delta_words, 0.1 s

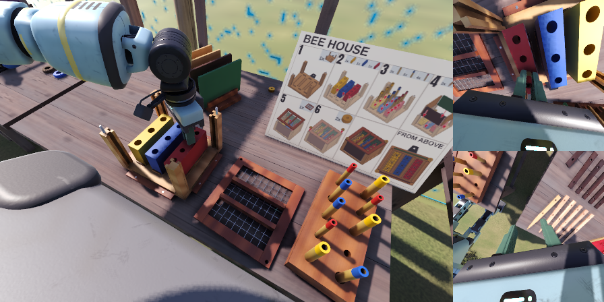R 475 178 26, 0 100 0, 96 0 27, 48. L -96 378 346, 0 100 0, -53 0 85, 11. Base. Head 29 52. Camera 479, 0 78 62, 100 0 0

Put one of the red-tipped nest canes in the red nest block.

R right 0 L down 1 open 12 B500500500
